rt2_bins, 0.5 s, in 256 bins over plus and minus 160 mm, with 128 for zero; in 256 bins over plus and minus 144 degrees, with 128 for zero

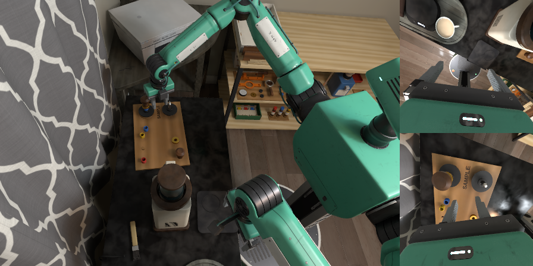R 542 -522 114, 0 -1 -100, -99 -16 0, 44. L 496 71 290, 0 0 -100, 0 -100 0, 110. Camera 717 192 1000, -27 -49 -83, -93 35 10

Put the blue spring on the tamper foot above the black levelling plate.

0 179 157 91 128 128 115 154 128 128 128 128 128 128 0
